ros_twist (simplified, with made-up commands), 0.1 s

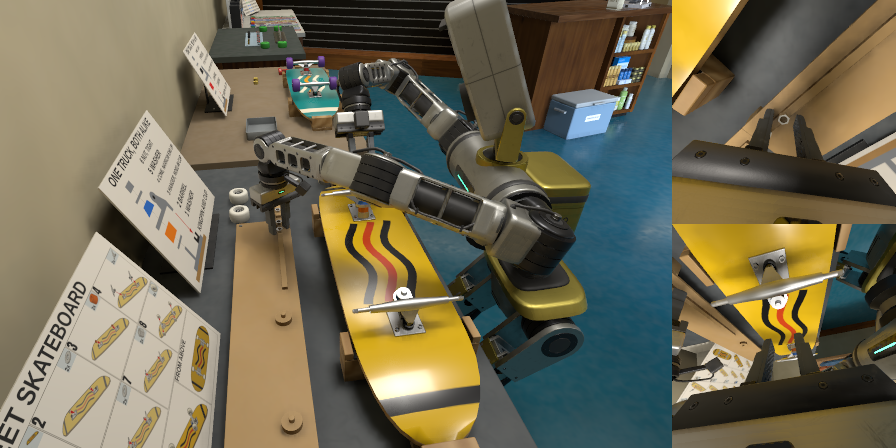R 319 -100 205, -6 61 -79, -99 -11 -1, 29. L 525 -74 60, 0 0 -100, 78 63 0, 29. Base. Camera 432 802 645, -4 -83 -56, -100 6 -1

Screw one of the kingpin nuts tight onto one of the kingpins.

right_twist: {linear: {x: 0.000, y: 0.000, z: 0.000}, angular: {x: 0.00, y: 0.00, z: 0.00}}
right_gripper: {position: 0.029}
left_twist: {linear: {x: 0.000, y: 0.000, z: 0.000}, angular: {x: 0.00, y: 0.00, z: 0.00}}
left_gripper: {position: 0.000}
cmd_vel: {linear: {x: 0.000, y: 0.000}, angular: {z: 0.00}}
